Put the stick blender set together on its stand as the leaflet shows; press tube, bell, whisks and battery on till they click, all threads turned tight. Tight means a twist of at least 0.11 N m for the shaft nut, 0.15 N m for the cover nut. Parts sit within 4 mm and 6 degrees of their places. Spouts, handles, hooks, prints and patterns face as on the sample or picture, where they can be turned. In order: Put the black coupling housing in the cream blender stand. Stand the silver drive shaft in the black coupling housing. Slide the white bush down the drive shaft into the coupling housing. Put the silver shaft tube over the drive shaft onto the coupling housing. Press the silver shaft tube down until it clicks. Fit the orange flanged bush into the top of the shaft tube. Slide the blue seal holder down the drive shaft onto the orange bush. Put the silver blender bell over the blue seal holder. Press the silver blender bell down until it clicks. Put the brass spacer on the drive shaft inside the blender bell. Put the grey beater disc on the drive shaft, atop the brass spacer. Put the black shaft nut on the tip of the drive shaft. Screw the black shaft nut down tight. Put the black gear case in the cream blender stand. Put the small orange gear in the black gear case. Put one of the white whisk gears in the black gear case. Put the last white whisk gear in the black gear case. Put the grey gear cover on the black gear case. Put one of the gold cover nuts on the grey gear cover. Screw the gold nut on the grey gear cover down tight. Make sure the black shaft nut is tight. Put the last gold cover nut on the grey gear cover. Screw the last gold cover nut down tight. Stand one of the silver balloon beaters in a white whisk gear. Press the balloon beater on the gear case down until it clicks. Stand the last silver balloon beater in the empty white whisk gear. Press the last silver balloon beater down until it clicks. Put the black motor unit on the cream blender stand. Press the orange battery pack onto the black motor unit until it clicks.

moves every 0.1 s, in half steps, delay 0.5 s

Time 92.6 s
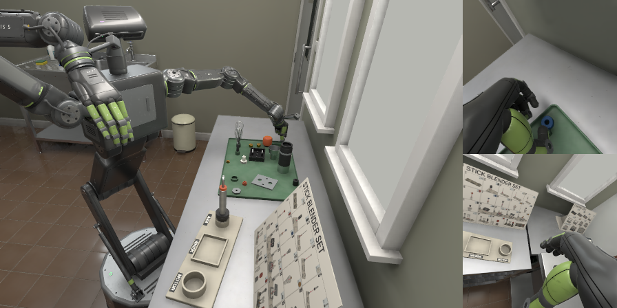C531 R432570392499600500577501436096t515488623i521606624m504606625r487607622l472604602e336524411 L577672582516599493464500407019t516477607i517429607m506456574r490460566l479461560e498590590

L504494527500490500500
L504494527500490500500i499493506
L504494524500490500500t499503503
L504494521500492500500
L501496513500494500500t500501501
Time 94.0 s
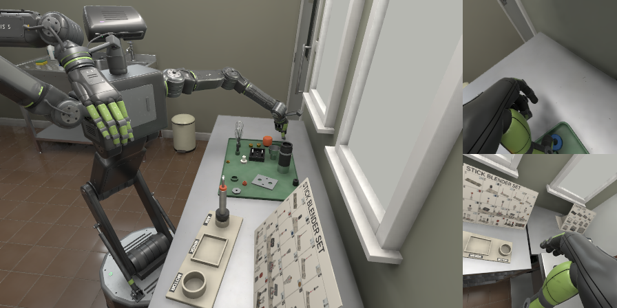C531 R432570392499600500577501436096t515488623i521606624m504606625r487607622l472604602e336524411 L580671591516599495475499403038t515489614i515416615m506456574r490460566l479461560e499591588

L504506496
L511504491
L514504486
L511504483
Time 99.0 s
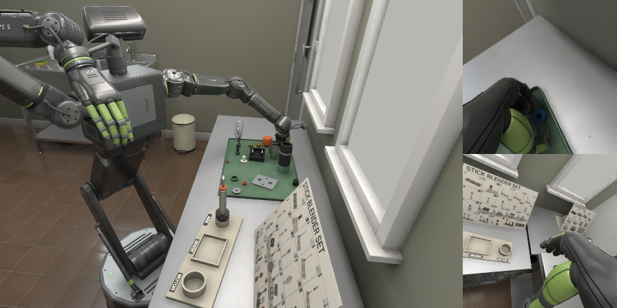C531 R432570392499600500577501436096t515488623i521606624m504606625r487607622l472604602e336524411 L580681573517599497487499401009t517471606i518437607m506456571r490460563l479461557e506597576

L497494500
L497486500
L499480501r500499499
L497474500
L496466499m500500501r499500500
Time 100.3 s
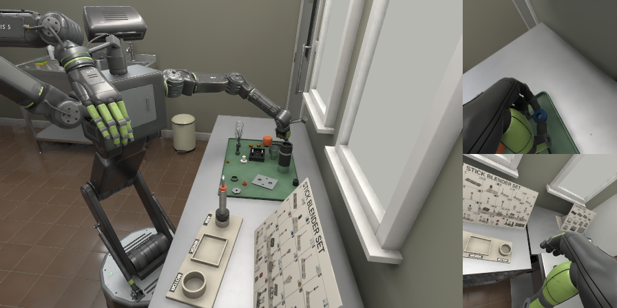C531 R432570392499600500577501436096t515488623i521606624m504606625r487607622l472604602e336524411 L577669568516599497484499401008t517470606i518437608m506456568r490459560l478460555e503592582

L449458415500524500500i501504499m500500499l501500499e507490493
L447460414500528500500e511488486
L447462414499528501500r500500499
L447462414499530501500
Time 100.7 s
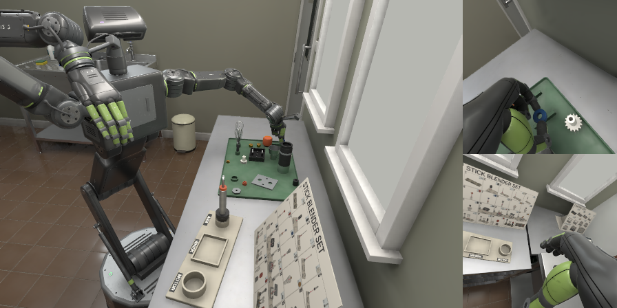C531 R432570392499600500577501436096t515488623i521606624m504606625r487607622l472604602e336524411 L566659550517598494470499405008t517470606i518437608m506456568r489459560l478460555e502590584

L447462414500530500500i500503499
L447464414500532500500i500502499m500500501r500500501
L447464414499534501500t500500499l500500501
L447464414499534501500m500500502r500500502
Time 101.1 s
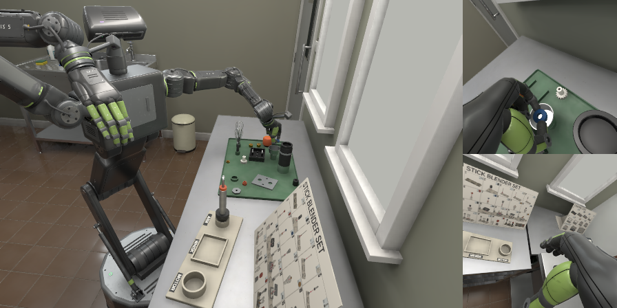C531 R432570392499600500577501436096t515488623i521606624m504606625r487607622l472604602e336524411 L555650532515598491452499412008t518470606i518437608m506456567r490459560l479460554e504588581

L450466414500534500500l500500502e524494450
L449468412500534500500l501500501e525488446
L449468412499534501500l501500500
L447468414499536501500t500499500
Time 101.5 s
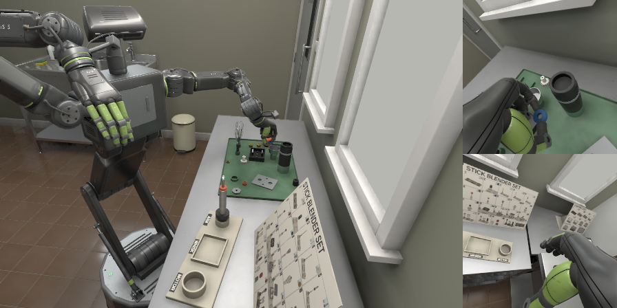C531 R432570392499600500577501436096t515488623i521606624m504606625r487607622l472604602e336524411 L543642513512598487432499426008t518470606i518437608m506456567r490459560l479460554e508588574

L449466412499536499500m500500499r500500499
L450468411499536499500
L450472411499536501500e510472431
L449472412499536501500e507464431
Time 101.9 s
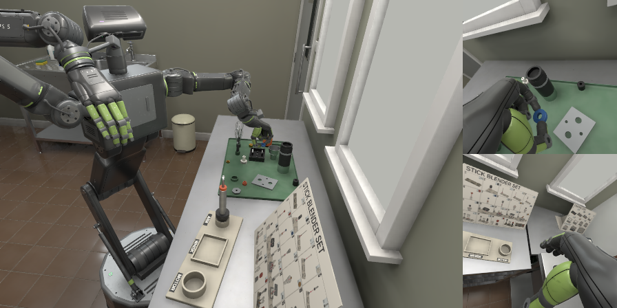C531 R432570392499600500577501436096t515488623i521606624m504606625r487607622l472604602e337525411 L532635494508598484416499446009t518470606i518437608m506457569r490459561l478460556e514587562

L450472411497536500500e503470429
L449476412499534501500e500482429
L449476412500534500500e496486425
L450478411499534499500e493488428
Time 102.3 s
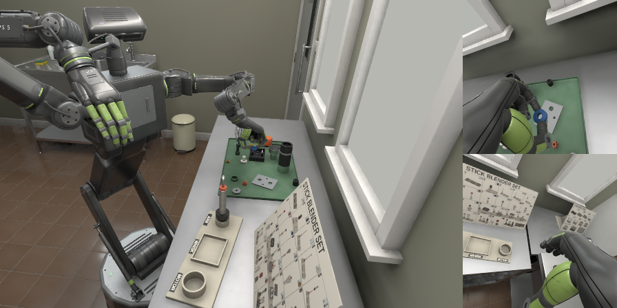C531 R432570392499600500577501436096t515488623i521606624m504606625r487607622l472604602e336524411 L521629474504598482404498471008t518470606i518437608m506456568r490459561l479460555e517583547

L452482410497534500500
L453488414499530501500
L459498425499526501500
L470506448497520500500
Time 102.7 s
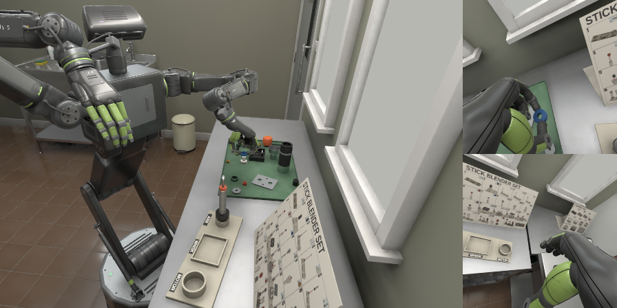C531 R432570392499600500577501436096t515488623i521606624m504606625r487607622l472604602e336524411 L510623454498598482400497497008t518470606i518437608m506457568r490459561l479460555e517578530

L482514470497514500500
L491510489t499499499
L499502499500502500500
hold
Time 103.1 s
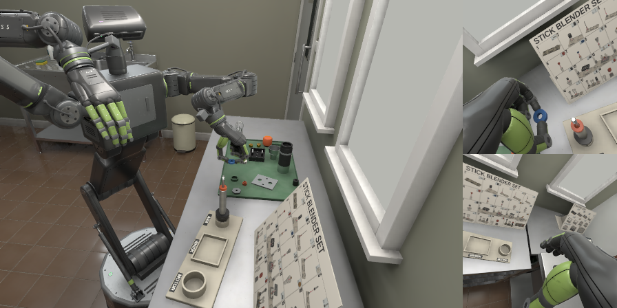C531 R432570392499600500577501436096t515488623i521606624m504606625r487607622l472604602e336524411 L499621435493598482402497521008t518470606i518437608m506457568r490459560l479460555e514577515

hold
hold
hold
L500498506
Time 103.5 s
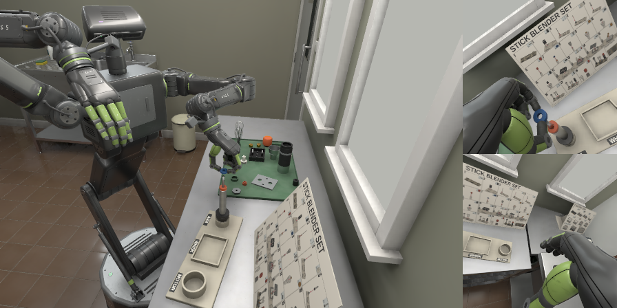C531 R432570392499600500577501436096t515488623i521606624m504606625r487607622l472604602e336524411 L496623428491598482405497530008t517470606i518437608m506457568r490459560l479460555e513579512

L501498507
hold
hold
hold
L499506504497500500500
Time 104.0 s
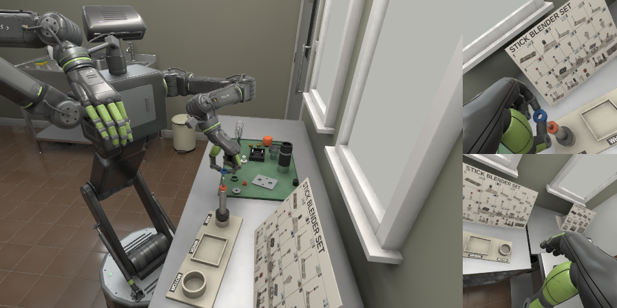C531 R432570391499600500577501436096t515488623i521606624m504606625r487607622l472604602e336524411 L496623428491598482405497530008t517470606i518437608m506457568r490459560l479460555e513579512

L497512506494500503500e503506508
L496514504496500504500
L497512503496500504500
L497512503
L499510504
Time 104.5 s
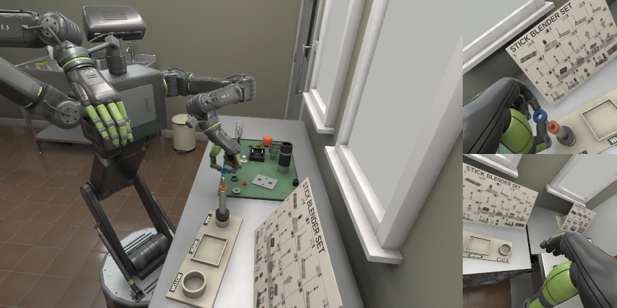C531 R432570392499600500577501436096t515488623i521606624m504606625r487607622l472604602e336524411 L496623429491598482405497530008t517470606i518437608m506457568r490459560l479460555e513579513

L500510503
L500510503
L500508503
Li500503499
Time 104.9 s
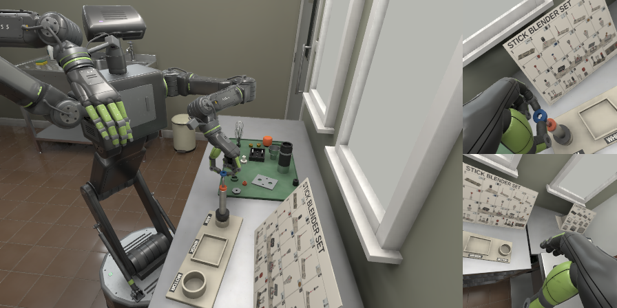C531 R432570392499600500577501436096t515488623i521606624m504606625r487607622l472604602e336524411 L495626429489597479405495530008t517470606i518437608m506457568r490459560l479460555e514581514

Lt501498499i501504498m500499499r500500499l500499499
Lt501497499i501505498m500499498r500499498l500499498
Lt500496499m500500497r500499497
Li501506498m500500497l500499498
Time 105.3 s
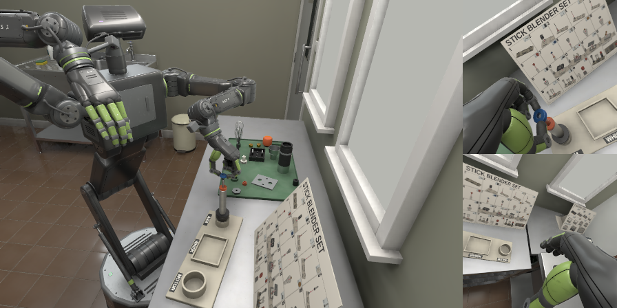C531 R432570392499600500577501436096t515488623i521606624m504606625r487607622l472604602e336524411 L495628429489597479405496530008t517470606i518437608m506457568r490459560l479460555e514582514

L500498503t500498499i501504499
Lt500499500i500501500m500500501r500500501l500500501
L500498503t500501500i500499500m500500502
Lt500504501i500497499
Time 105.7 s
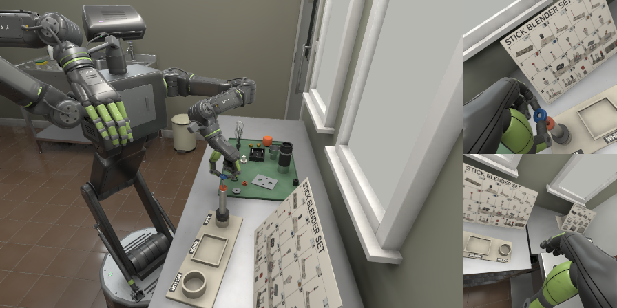C531 R432570392499600500577501436096t515488623i521606624m504606625r487607622l472604602e336524411 L495629429489597479405496530008t518470606i518437607m506456566r490458559l478459554e514582514

Lt500506501i500495499
Li499496500
Lt499502499i499497500m500500503r500500502l500500501
Lm500501505r500502503l500500502
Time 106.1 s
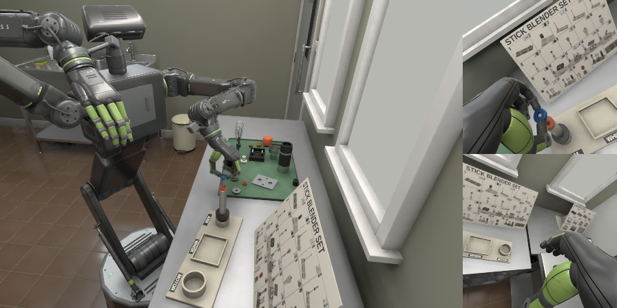C531 R432570392499600500577501436096t515488623i521606624m504606625r487607622l472604602e336524411 L495629429489597479405496530008t518469606i518437608m506456565r490458558l478459553e514582514

L499496501501500499500m500500506r500502504l501502503
L499488501511500494500m500500505r500501504l501502503
L497480500523500489500r500501503l501501503
L496474499527500487500r500500502
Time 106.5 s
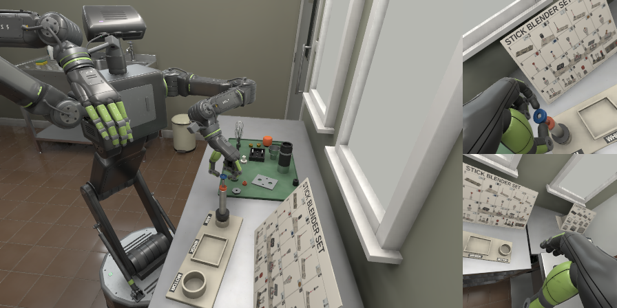C531 R432570391499600500577501436096t515488623i521606624m504606625r487607622l472604602e336524411 L495629429489597479405496530016t518475607i518432607m506456566r490458559l478459554e514582514

L496476499527500487500t500500501r500500502l500500502
L497484500517500491500
hold
hold
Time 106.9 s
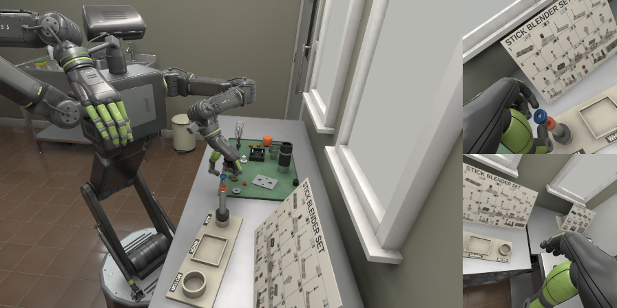C531 R432570392499600500577501436096t515488623i521606624m504606625r487607622l472604602e336524411 L495627429492598485405497530016t517475606i517431607m506456573r490460564l479461557e512579510

hold
hold
hold
L499500501
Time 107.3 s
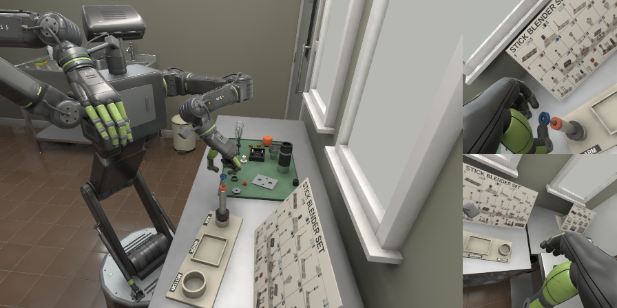C531 R432570391499600500577501436096t515488623i521606624m504606625r487607622l472604602e336524411 L495624429499600500405499530016t517475607i517431607m506456574r490460566l478461559e509575504

hold
hold
hold
L499500501
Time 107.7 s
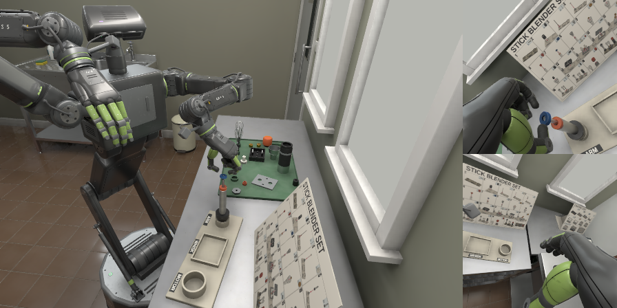C531 R432570392499600500577501436096t515488623i521606624m504606625r487607622l472604602e336524411 L495624429499600500405499530016t517475607i517431607m506456574r490460566l478461560e509575504

Lt500495500i500504501
hold
Li501505500
L500498503t501498500i501506500
hold
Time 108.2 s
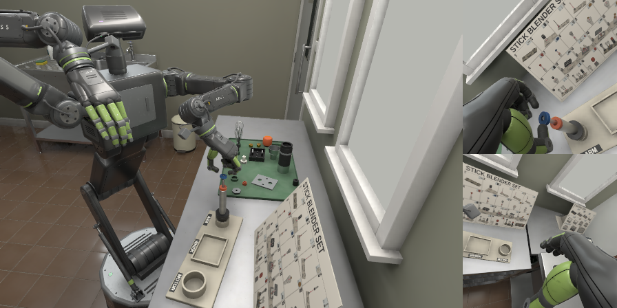C531 R432570392499600500577501436096t515488623i521606624m504606625r487607622l472604602e336524411 L495624429499600500405499530016t517475607i517431607m506456574r490460566l478461560e509576504

Lt500498500
Lt500498500
Lt500497500
L500498503t500500499i500502499
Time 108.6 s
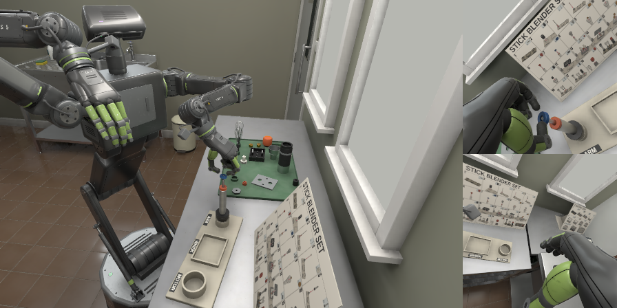C531 R432570391499600500577501436096t515488623i521606624m504606625r487607622l472604602e336524411 L495624429499600500405499530009t517470607i518437608m506456574r490460566l478461560e509576503

Lt500500499i500503499m500500498r500500498l501500498
L500500503i500501499m500500501r500500499l501500500
L500506503t500498499i500502499m500500499r500500498l500500499
L500512503t500499500i500499500m500500502r500500501l500500501e500502500
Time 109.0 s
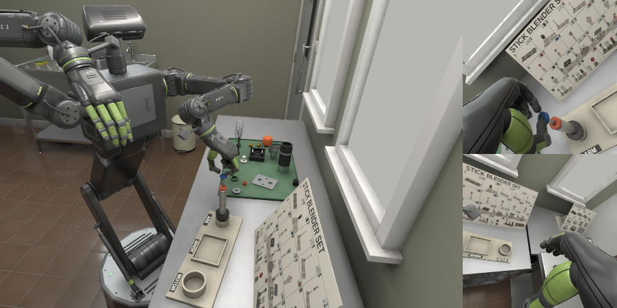C531 R432570391499600500577501436096t515488623i521606624m504606625r487607622l472604602e336524411 L495625429499600500405499530004t518467607i518440608m506456574r490460566l478461560e509576503

L500516503m500500501e500502500
L499518504
L500526506t500500501i500499501
L501532504
L501534504i499499501
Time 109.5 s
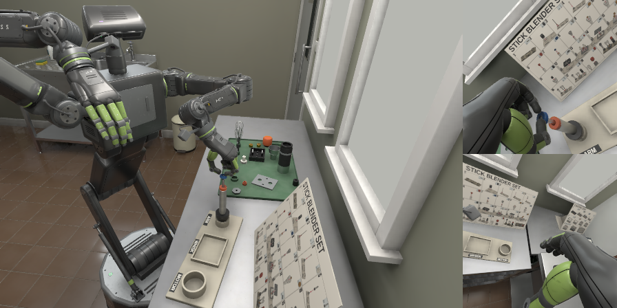C531 R432570391499600500577501436096t515488623i521606624m504606625r487607622l472604602e336524411 L495626429499600500405499530002t518466606i518442607m506456573r490460565l479461559e509576503

L500532506
L500528506t500501501i499498501
L499524504
L499522504t500501502
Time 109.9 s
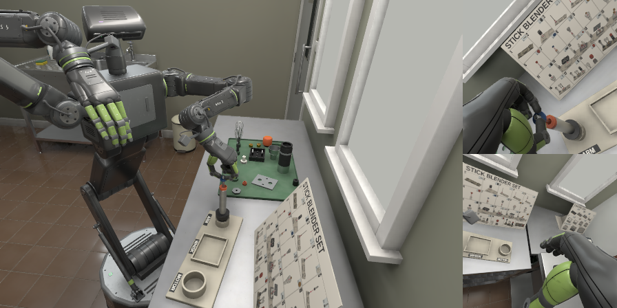C531 R432570392499600500577501436096t515488623i521606624m504606625r487607622l472604602e336524411 L495631429499600500405499530002t518466606i519441607m506456574r490460566l479461559e510579503

L499524504i499499502
L499524504501502501500t500501502i499498502
Lt500499501i500501501m500500498r500500499l500500499
L501524504m500500497r500500497l500500497
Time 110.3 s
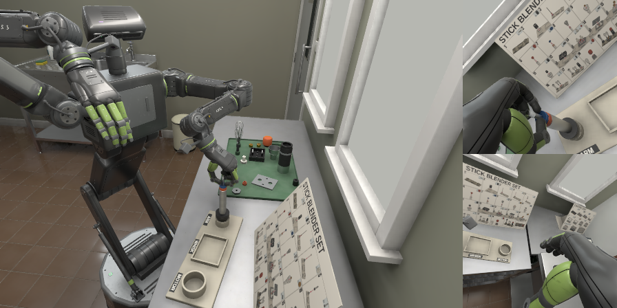C531 R432570392499600500577501436096t515488623i521606624m504606625r487607622l472604602e336524411 L495636429499600499404500530002t518465605i518440607m506456574r490460566l479461559e510582503

Lm500500497
Lm500500497r500500497
Lm500500497r500499498l500499498
hold
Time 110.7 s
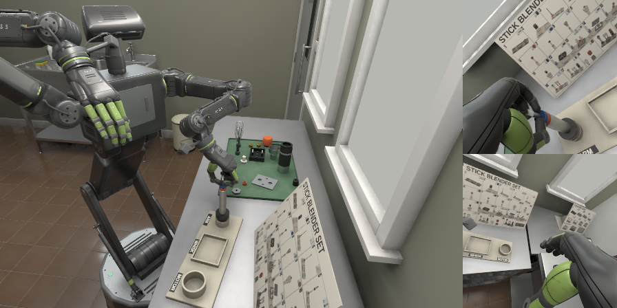C531 R431570392499600500577500436096t515488623i521606624m504606625r487607622l472604602e336524411 L495636429500600498405500530002t517465604i518440606m506456574r490460566l479461559e510582504

L500516506t500501502
L500504506t500503502i499498502m500501501r500500501l501500501
L499488504t500505503i499496503m500500502r500501503l500500502
L499472504t500506503i499495502m500500502
L499456504t500504501i499496501m500500502r500500502l500500502e500472503
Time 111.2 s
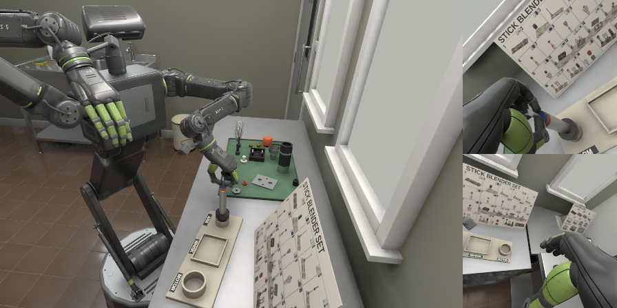C531 R432570392499600500577501436096t515488623i521606624m504606625r487607622l472604602e336524411 L495636429499600498405500530000t517464603i519441605m506456569r490459562l478460556e510582504

L497446506m500500502r500500502e499468501
L499444504m500500502e497470500
L500454503m500500502l500501501e497476500
L500470503
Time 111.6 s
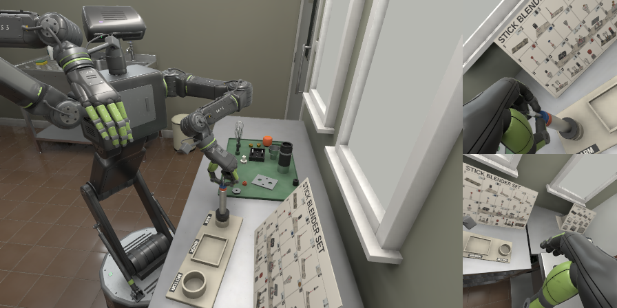C531 R432570391499600500577501436096t515488623i521606624m504606625r487607622l472604602e336524411 L495634429499600500405499530006t517468606i518438608m507456571r490460564l478460557e510581504

hold
L500496503l501500501
hold
hold
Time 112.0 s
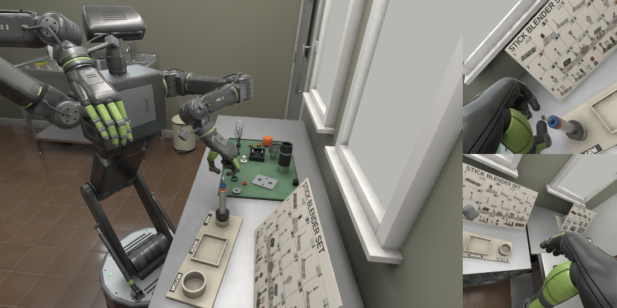C531 R432570392499600500577501436096t515488623i521606624m504606625r487607622l472604602e336524411 L495624429499600500405499530008t517470606i518436608m507456573r490460566l478460558e510575504

hold
hold
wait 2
Lt500501501i500500502
Lt501505507i499492510m499499510
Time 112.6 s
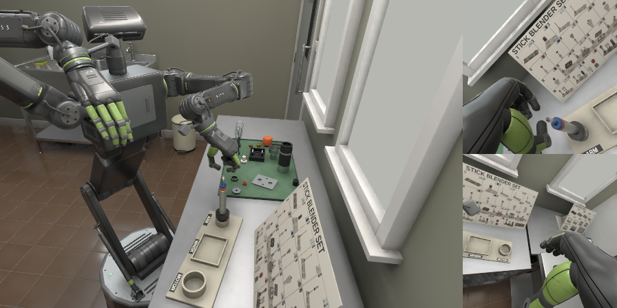C531 R432570391499600500577501436096t515488623i521606624m504606625r487607622l472604602e336524411 L495622429499600500405499530008t517470606i518436608m507457574r490460566l479461560e509574504

Lt501520517i500478517m498493530
Lt500533517i503466514m498465547
Lt500533510i504471506m500443540
Lt497523500i506482499m501448520
Lt497511498i504493499m502469503
Li503497499m501488499
hold
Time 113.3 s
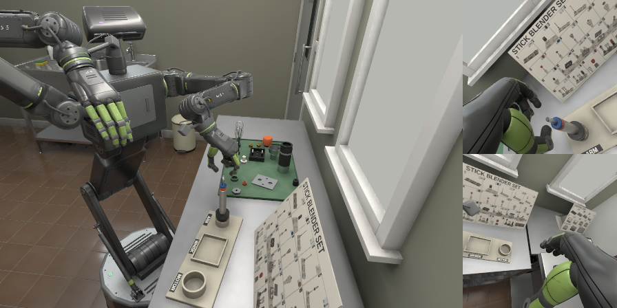C531 R432570391499600500577501436096t515488623i521606624m504606625r487607622l472604602e336524411 L495622429499600500405499530043t518488623i517413625m505449606r490460566l479461560e509574504

hold
L510492524500498500500t500489501i500514501m500511500
L521488547t500484501i500516501
L534488571499498501500m500511500
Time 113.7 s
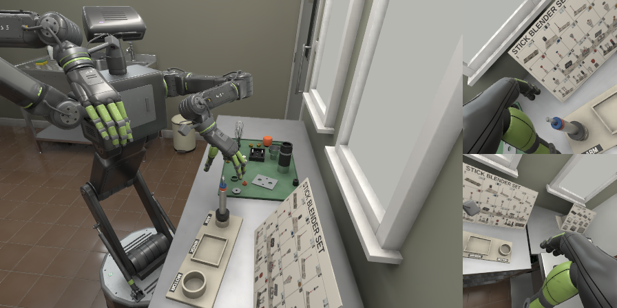C531 R432570391499600500577501436096t515488623i521606624m504606625r487607622l472604602e336524411 L495622429499600500405499530096t515511623i523395624m506396626r490460566l479461560e509574504

L544490586499498501500t500495500
L550494595500496500500t500498500m500504500e524500600
L550496595m500504499e516498600
L548496593500496500500m500503500e509500605
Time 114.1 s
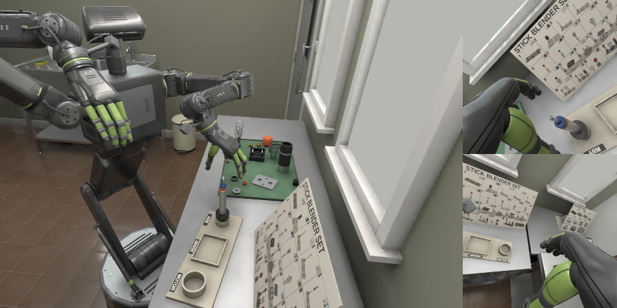C531 R432570391499600500577501436096t515488623i521606624m504606625r487607622l472604602e336524411 L497621434499600500404499530082t515502624i524407626m506403626r490460566l479461560e511573509

L547498592500496500500
L547502592
L548504593503496500500
L548504593
